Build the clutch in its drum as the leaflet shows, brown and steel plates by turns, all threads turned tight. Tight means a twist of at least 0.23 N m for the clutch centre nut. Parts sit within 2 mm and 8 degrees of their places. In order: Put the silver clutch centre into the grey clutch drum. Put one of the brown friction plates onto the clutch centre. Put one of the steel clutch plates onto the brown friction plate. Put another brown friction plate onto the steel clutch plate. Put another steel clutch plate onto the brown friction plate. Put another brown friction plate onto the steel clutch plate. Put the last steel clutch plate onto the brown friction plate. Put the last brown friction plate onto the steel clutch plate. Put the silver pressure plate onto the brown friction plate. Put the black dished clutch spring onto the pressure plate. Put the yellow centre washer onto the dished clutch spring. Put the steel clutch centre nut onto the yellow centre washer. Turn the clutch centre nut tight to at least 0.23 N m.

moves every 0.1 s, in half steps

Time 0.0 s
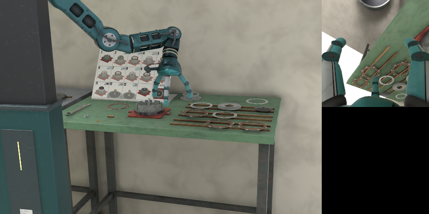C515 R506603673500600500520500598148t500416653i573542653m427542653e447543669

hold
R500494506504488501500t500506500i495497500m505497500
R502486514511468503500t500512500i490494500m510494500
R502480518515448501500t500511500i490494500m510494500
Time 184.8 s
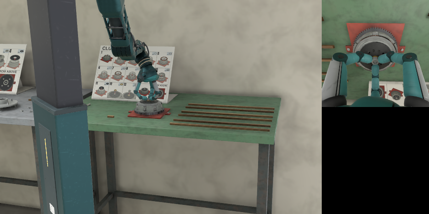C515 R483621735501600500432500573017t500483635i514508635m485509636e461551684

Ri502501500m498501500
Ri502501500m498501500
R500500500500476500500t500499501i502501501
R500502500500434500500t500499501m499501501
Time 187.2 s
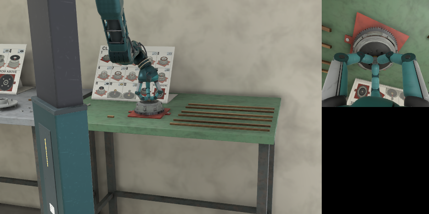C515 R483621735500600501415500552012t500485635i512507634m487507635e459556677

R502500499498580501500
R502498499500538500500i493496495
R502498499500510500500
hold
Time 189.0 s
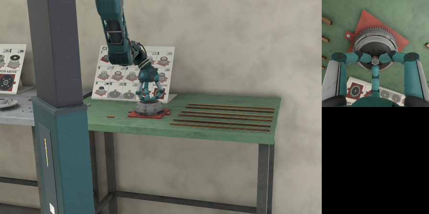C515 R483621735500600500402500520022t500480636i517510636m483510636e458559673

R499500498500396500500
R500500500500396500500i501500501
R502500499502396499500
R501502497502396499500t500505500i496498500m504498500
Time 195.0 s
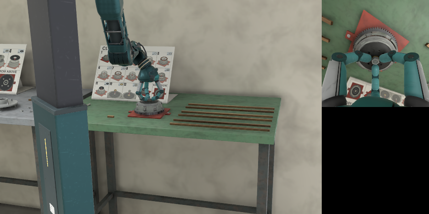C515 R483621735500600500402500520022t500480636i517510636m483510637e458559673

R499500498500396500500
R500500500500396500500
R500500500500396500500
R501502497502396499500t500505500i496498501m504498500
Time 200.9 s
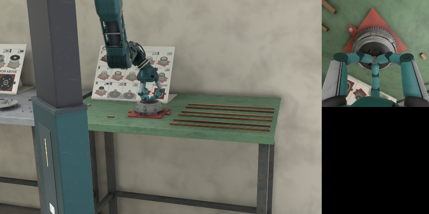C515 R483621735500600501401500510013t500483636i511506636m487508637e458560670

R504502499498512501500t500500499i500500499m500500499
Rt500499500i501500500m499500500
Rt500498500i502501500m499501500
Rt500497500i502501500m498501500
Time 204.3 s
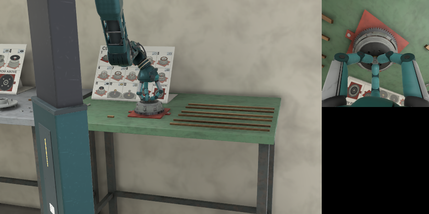C515 R483621735500600500404500529014t500485636i513507636m486508636e458558674

R502502499500518500500t500504498i495497497m505497497
Rt500499500i500500499m501500500
Rt500498500i501501500m499500500
Rt500497500i502501500m498501500
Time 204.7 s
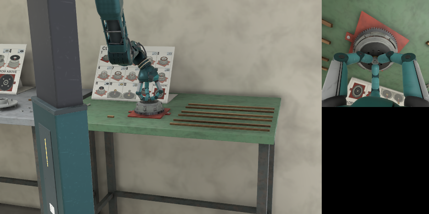C515 R483621735500600500406500534016t500484636i513508636m485509637e459557675

Rt500497500i502501500m498501500
R500502500t500497500i503502500m497502500
Ri503502500
hold
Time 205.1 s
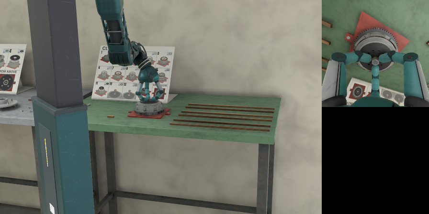C515 R483622735500600500406500534023t500480636i517510636m482510637e459557675

hold
hold
Rm501500500
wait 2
R500500500500476500500
R502500499500452500500t500502501i498499500m503498500
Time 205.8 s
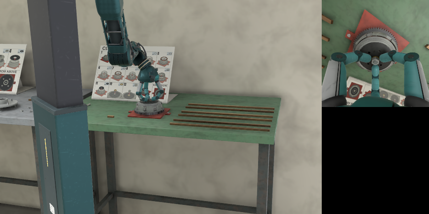C515 R483622735500600500402500522023t500480636i517510637m483510637e459558674

R501500497500442500500t500505501i496497500m505497500
R499498498500446500500
R500500500500468500500t500505500i496497500m502499500
Rt500502499i495497500m500500499
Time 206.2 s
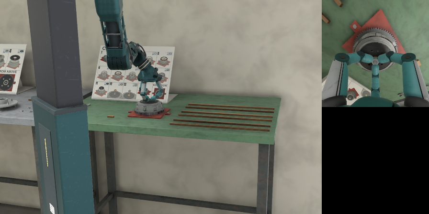C515 R483621735500600499400500491014t500485637i513508637m486508637e458561668

Rt500499499
R500500500502500499500t500504496i494497495m508495494
R500500500t500509494i489494490m514492490
Rt500512493i487492488m516491488
Rt500509495i489493491m514492491
Rt500510494i487492489m515491489
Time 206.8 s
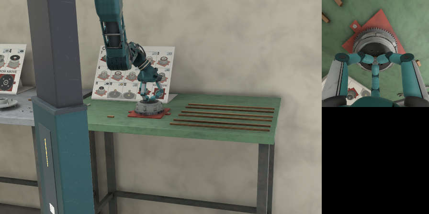C515 R483621735500600500400500491012t500486636i511507636m486508636e458562667

R500500500500506500500t500511493i485491487m517490487
R500500500500514500500t500513491i483491485m518489485
R500500500498520501500
R500500500498526501500
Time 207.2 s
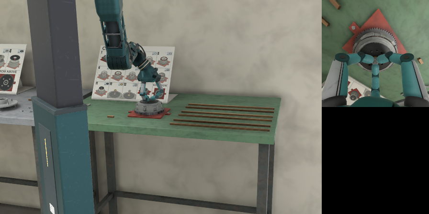C515 R483621735500600500400500499012t500486636i512507636m486508637e458561669

R500500500500528500500
R500502500500530500500
R500502500500530500500
R500502500500530500500
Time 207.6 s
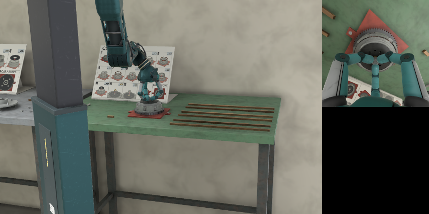C515 R483621735500600500402500519013t500486636i512507636m485508637e458559673

R501502502500530500500
R501502502500528500500t500509493i486492488m516490488
R501502502500520500500t500503498i495497496m507496496
Rt500499500i501500500m501499500
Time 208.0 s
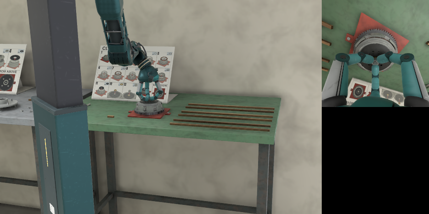C515 R483621734501600500407500536013t500486636i512507637m484509638e459557675

R501502504t500498500i501501500m500500499
Rt500498500i502501500m499501500
Rt500497500i502501500m498501500
Rt500495501i505503500m497502500
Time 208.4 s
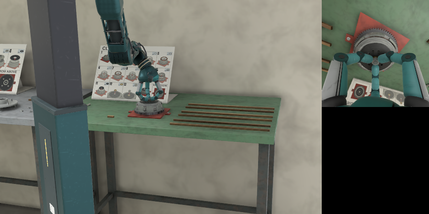C515 R483621735501600500407500537018t500484636i514508637m483510638e459557676

Ri505503500m497502499
Rm499500499
Ri501501500m501499499
hold
hold
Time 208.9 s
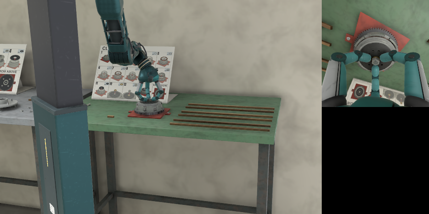C515 R483622735500600500407500537025t500480637i518511637m482510636e459557676

hold
hold
R500500500500456500500
R500500500500420500500t500503500i498499500m502499500
R499500498500442500500t500505500i496497500m504498500
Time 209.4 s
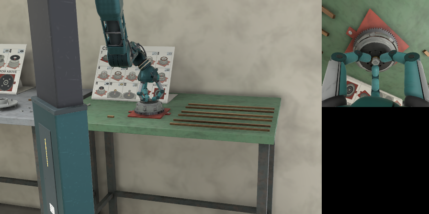C515 R483622735500600500400500508024t500480637i518510637m483510636e458560671

Rt500505500m504498500
Rt500504500i496497500m504498500
R500502500500500500500t500504500i496497500m501500500
Rt500499500i496497500
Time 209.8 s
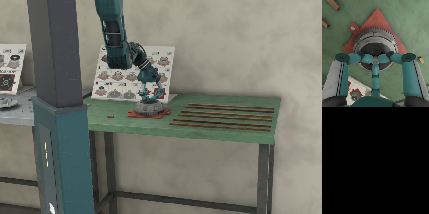C515 R483621735500600500400500499014t500485637i513508637m486508637e458561669

Rt500502498i497498497m504498497
Rt500507494i490495492m511493492
Rt500512491i485492487m517490487
Rt500509494i489494491m513492491
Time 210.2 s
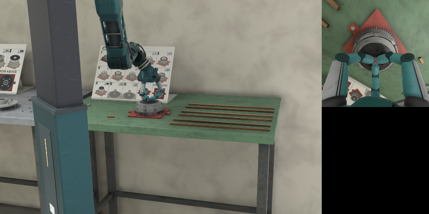C515 R483622735500600500400500499012t500486635i512507636m486508636e458561669

Rt500509494i488493490m514492490
R500498500500506500500t500510493i486492489m515491488
R500500500500512500500t500512492i485491487m517490486
R500500500500520500500t500512491i484491486m518489485
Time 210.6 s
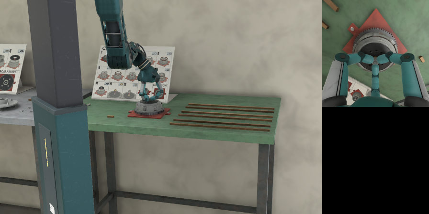C515 R483622735500600500400500503012t500486636i512507636m486508636e458561670

R500500500500526500500
R500500500500528500500
R500500500500526500500
R500500500500524500500
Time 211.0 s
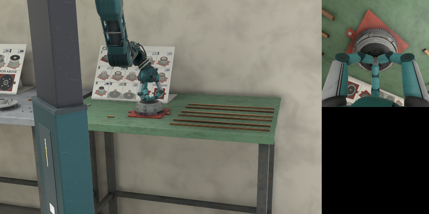C515 R483621735500600500402500521013t500486636i512507636m485509637e458559673

R501500502500520500500
R501500502500512500500
R501500502500506500500
hold
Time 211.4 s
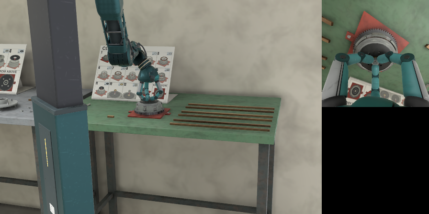C515 R483621734500600500404500529013t500487635i512507636m485509637e459558674

hold
Rt500506496i491495493m511493492
Rt500499500i499500500m501500500
Ri501500500m499500500
Rt500498500i502501500m498501500
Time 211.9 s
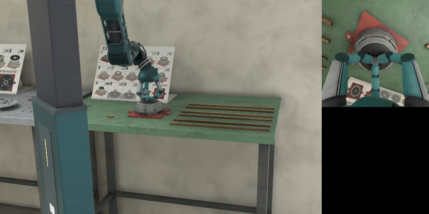C515 R483621735500600500405500530015t500485636i512507637m484509637e459558674

Rt500498500i502501500m498501500
Rt500497500i503502500m497501500
Rt500496500i504502500m497502500
Rt500498500m499501500
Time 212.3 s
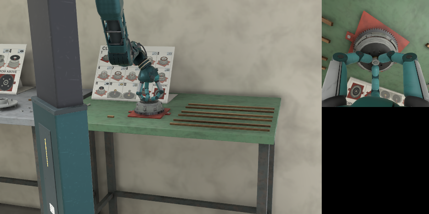C515 R484621735500600500405500530021t500482636i516509636m481511637e459558675

Rt500498500
Rm501499499
Rt500499501
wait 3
R500492500t500494500i505503500m496502500
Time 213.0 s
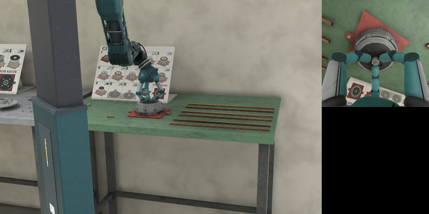C515 R483621735500600500405500530024t500480637i517510636m482511637e459558675

R500482500500494500500t500497500i503502500m498501500
R500478500500462500500t500493500i507504500m494504500
R499476496500430500500t500490502i509505503m491505503
R494468481500434500500t500487507i512507508m488507508
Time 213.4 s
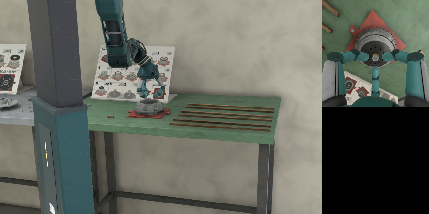C515 R483617735500600500400500503039t500472637i524514637m476514637e458561670

R490458463500454500500t500490507
R486452452500460500500
R485448448500460500500t500497502
R486452452500462500500t500497502
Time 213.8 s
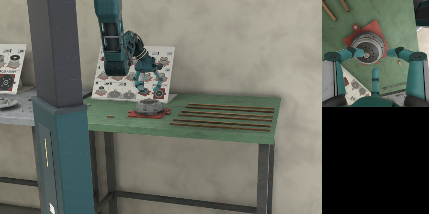C515 R481607725500600500405500470059t500462644i533519644m467519644e456566656

R489462459500468500500t500500501
R492472471498476501500t500501499
R496480480498484501500
R499490490
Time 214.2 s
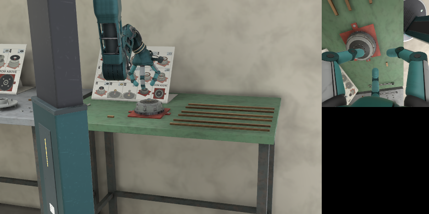C515 R479600718501600500412501452059t500462644i533519644m467519644e456568650

hold
R500500500
hold
hold
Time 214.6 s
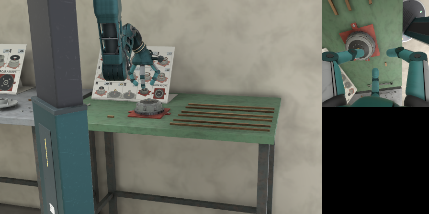C515 R479599718500600500412500452059t500462644i533519644m467519644e456568649

hold
hold
hold
hold
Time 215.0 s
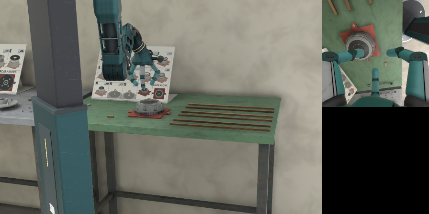C515 R479599718500600500412500452059t500462644i533519644m467519644e456568649

done
